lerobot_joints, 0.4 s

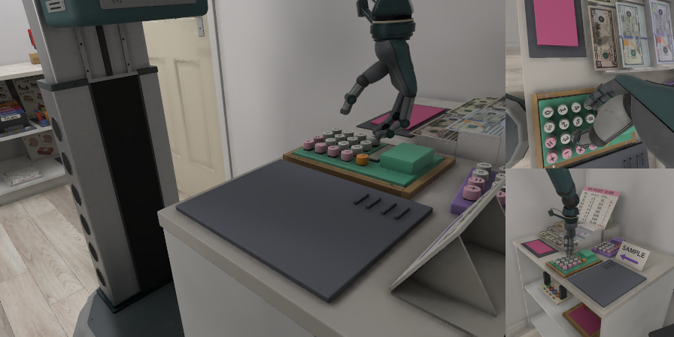R joints -24 61 83 36 -20, 534 210 846, -44 -41 -80, 59 55 -60, 56, tips 15 12 125, 21 82 126, 4 83 126. Torso joints 731. Camera 880 -347 1041, -70 59 -40, 67 74 -7
{"j1.pos": -23.5, "j2.pos": 61.2, "j3.pos": 82.8, "j4.pos": 35.8, "j5.pos": -19.6, "grip.pos": 58, "thumb_x.pos": 15.3, "thumb_y.pos": 11.6, "thumb_z.pos": 124.5, "index_x.pos": 21.1, "index_y.pos": 82.0, "index_z.pos": 125.7, "middle_x.pos": 3.6, "middle_y.pos": 82.9, "middle_z.pos": 125.5, "t1.pos": 731.2}

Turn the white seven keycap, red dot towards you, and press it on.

{"j1.pos": -23.6, "j2.pos": 62.1, "j3.pos": 82.7, "j4.pos": 35.1, "j5.pos": -22.2, "grip.pos": 61, "thumb_x.pos": 15.3, "thumb_y.pos": 11.7, "thumb_z.pos": 124.5, "index_x.pos": 21.9, "index_y.pos": 86.5, "index_z.pos": 125.9, "middle_x.pos": 3.3, "middle_y.pos": 84.3, "middle_z.pos": 125.7, "t1.pos": 731.0}
